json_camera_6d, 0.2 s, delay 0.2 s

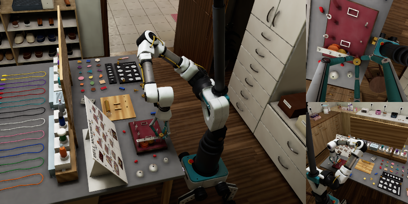R 47 183 1508, -5 75 66, 100 1 6, 30, tips 0 -22 199, 19 11 199, -18 11 199. Base. Camera 1228, 6 -74 -67
{"arm": {"position": [0.047, 0.183, 1.508], "rotation": [-0.037, -0.663, 0.748, 0.998, 0.012, 0.060], "gripper": 0.030, "thumb": [0.000, -0.022, 0.199], "index": [0.019, 0.011, 0.199], "middle": [-0.018, 0.011, 0.199]}, "base": [0.000, 0.000, 0.000]}

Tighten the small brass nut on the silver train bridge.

{"arm": {"position": [0.047, 0.184, 1.507], "rotation": [-0.842, -0.378, 0.384, 0.538, -0.547, 0.642], "gripper": 0.031, "thumb": [0.000, -0.021, 0.199], "index": [0.019, 0.010, 0.199], "middle": [-0.018, 0.011, 0.199]}, "base": [0.000, 0.000, 0.000]}
